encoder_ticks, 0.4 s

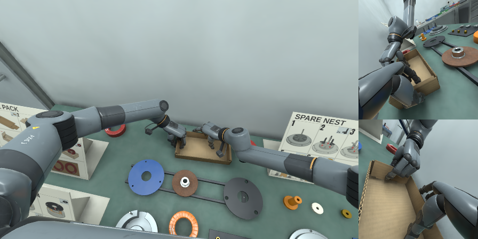R joints 40 48 -84 81 -20 -4 83, 557 -70 26, 17 18 -97, 66 71 25, 75, tips 16 -17 119, 29 105 124, 6 44 75, -13 40 67. L joints 52 38 -75 73 117 -52 -67, 500 49 27, -21 -10 -97, 2 99 -10, 6, tips 16 -30 124, 25 -58 124, 6 -46 62, -14 -44 56. Torso joints 820. Base. Head 6 52. Camera 121 7 718, 61 6 -79, 10 -99 0
2504,2593,1098,2973,1818,2006,2993,75,16,-17,119,29,105,124,6,44,75,-13,40,67,2645,2476,1195,2876,3383,1459,1291,6,16,-30,124,25,-58,124,6,-46,62,-14,-44,56,820,0,0,2048,2115,2640

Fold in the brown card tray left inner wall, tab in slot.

2466,2582,1136,2967,1807,1983,2990,74,16,-16,119,29,106,124,6,44,75,-13,40,66,2605,2481,1250,2839,3466,1432,1209,0,17,-36,122,25,-58,123,6,-44,65,-14,-42,58,819,0,0,2048,2114,2639
